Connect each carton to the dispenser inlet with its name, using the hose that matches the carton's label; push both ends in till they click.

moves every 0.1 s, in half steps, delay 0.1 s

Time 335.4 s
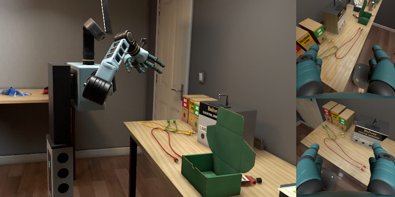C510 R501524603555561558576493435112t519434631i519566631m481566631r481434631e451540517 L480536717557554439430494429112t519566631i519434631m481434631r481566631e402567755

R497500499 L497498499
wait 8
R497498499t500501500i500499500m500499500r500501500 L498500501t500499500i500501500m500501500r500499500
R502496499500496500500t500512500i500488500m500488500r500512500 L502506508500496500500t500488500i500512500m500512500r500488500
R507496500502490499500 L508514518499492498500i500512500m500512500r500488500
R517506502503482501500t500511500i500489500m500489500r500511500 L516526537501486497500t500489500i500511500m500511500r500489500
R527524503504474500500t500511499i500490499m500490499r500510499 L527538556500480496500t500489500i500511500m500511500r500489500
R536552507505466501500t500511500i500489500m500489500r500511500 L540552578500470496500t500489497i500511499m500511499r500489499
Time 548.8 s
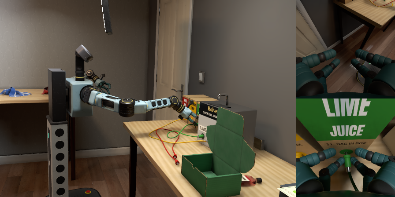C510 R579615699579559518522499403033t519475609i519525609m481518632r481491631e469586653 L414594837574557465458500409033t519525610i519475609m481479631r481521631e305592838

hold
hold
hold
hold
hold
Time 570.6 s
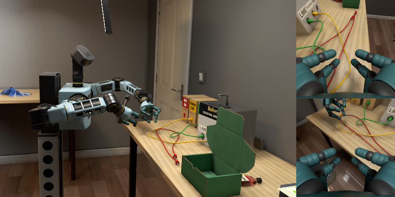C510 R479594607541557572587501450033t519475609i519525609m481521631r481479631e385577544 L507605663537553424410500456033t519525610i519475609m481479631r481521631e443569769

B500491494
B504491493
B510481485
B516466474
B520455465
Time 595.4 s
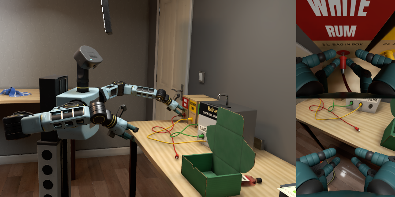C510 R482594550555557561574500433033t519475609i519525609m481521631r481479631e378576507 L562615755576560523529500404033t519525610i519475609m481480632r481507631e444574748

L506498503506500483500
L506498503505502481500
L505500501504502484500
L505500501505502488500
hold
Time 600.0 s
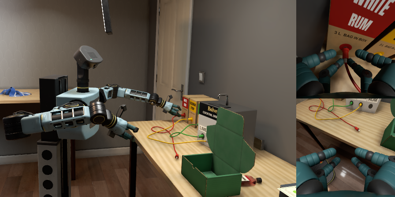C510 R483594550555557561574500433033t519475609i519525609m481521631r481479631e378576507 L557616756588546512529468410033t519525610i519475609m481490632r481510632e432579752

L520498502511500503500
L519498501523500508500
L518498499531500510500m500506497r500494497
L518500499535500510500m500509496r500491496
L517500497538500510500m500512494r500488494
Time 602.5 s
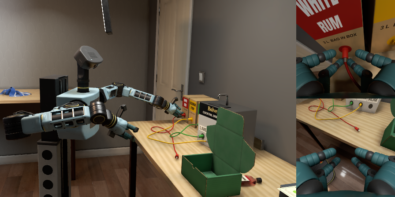C510 R483594550555557561574500433033t519475609i519525609m481521631r481479631e378577507 L559616754579546541529533410033t519525610i519475609m481489632r481510632e443576749

Lm500495499r500510499
Lm500492498r500508498
Lr500508498
Lm500490499r500509500
Lm500493501r500505501
Lm500496501
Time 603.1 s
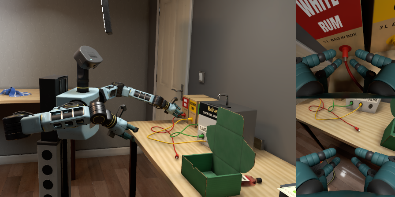C510 R482594550555557561574500433033t519475609i519525609m481521631r481479631e378577507 L558616754579546541529533410033t519525610i519475609m481482630r481519630e442576749

Lm500499501
hold
hold
Lr500499500
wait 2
L495492499
L490484499498500501500
L482470497494498501500
L475458493488498500500
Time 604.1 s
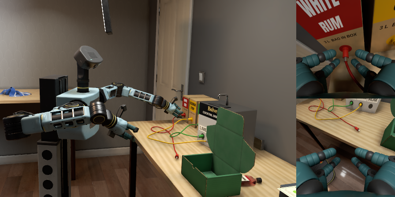C510 R483594550555557561574500433033t519475609i519525609m481521631r481479631e378577507 L558615754579546542529532410033t519525610i519475609m481479631r481521631e442576749

L467444491482500501500
L461438488475502501500
L462440482471508503500
L465450474471516503500
L472464463479526503500
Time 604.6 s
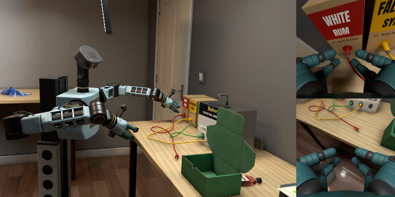C510 R483594550555557561574500433033t519475609i519525609m481521631r481479631e378577507 L552605752578552535528521406033t519525610i519475609m481479631r481521631e434577751

L478476453485536502500
L483484445491544501500
L486488443495548499500
L487490441496550498500
L489492440496550498500
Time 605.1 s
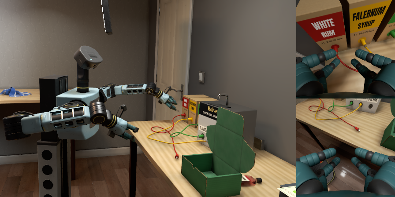C510 R483594550555557561574500433033t519475609i519525609m481521631r481479631e378577507 L547600742583556509504511401033t519525610i519475609m481479631r481521631e428580752

L489492440495550499500
L490492439495552499500
L490492439495552499500
L490492439495552499500
L489492440496550500500
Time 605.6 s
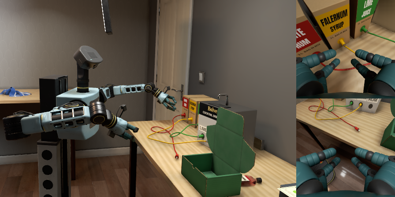C510 R483594550555557561574500433033t519475609i519525609m481521631r481479631e378577507 L545598729581555478469508405033t519525610i519475609m481479631r481521631e426581752

L489492440496550500500
L489494440496552500500
L490494439496552500500
L490494439496550500500
L491492440496548500500
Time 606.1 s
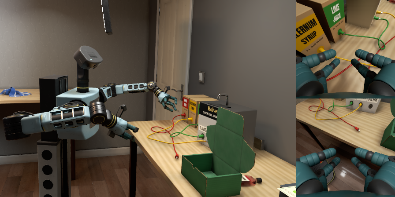C510 R483594550555557561574500433033t519475609i519525609m481521631r481479631e378577507 L543597716568554450438505422033t519525610i519475609m481479631r481521631e430578752

L491492448496544500500
L492494454497538502500
L493494467498528501500
L495496475498520501500e520482491
hold
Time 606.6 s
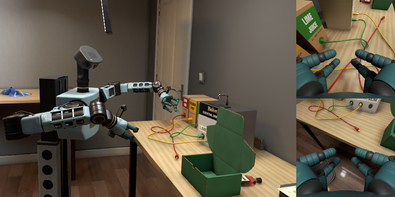C510 R483594550555557561574500433033t519475609i519525609m481521631r481479631e378577507 L541596705549553431417503444033t519525610i519475609m481479631r481521631e438575750

hold
hold
hold
hold
hold
B500494498
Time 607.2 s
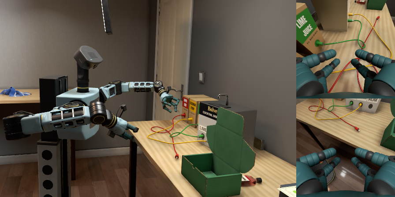C510 R483594550555557561574500433033t519475609i519525609m481521631r481479631e378577507 L541596703546553428415503448033t519525610i519475609m481479631r481521631e440573750

B500484495
B501472492
B501461489
B501451486
B500444483
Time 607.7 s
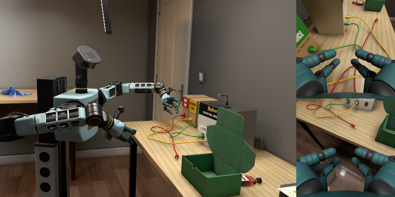C510 R480594538556557560573500432033t519475609i519525609m481521631r481479631e375577497 L542596690544553427414502449033t519525610i519475609m481479631r481521631e442573738

B500439482
B500435481
B501434480
B501435480
B501438482
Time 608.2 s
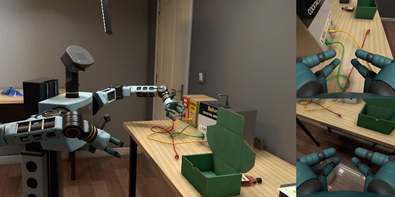C510 R472594500560557556568500427033t519475609i519525609m481521631r481479631e364577466 L543596648539553425411503455033t519525610i519475609m481479631r481521631e447573703

B500443483
B500451485
B501460488
B501470491
B500481495
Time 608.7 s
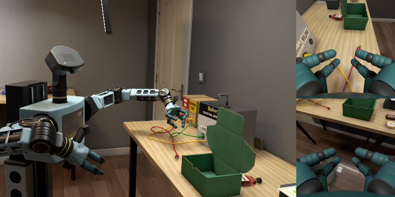C510 R462594467563557553564500423033t519475609i519525609m481521631r481479631e352577441 L542596610535553423408503461033t519525610i519475609m481479631r481521631e449573671

hold
hold
hold
hold
hold
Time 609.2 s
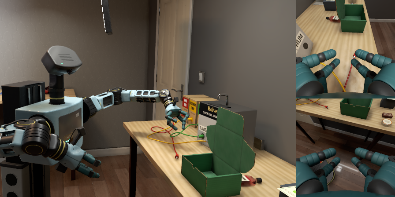C510 R461594463564557552563500422033t519475609i519525609m481521631r481479631e350577436 L542596605534553422408503461033t519525610i519475609m481479631r481521631e449573666

hold
hold
hold
hold
hold
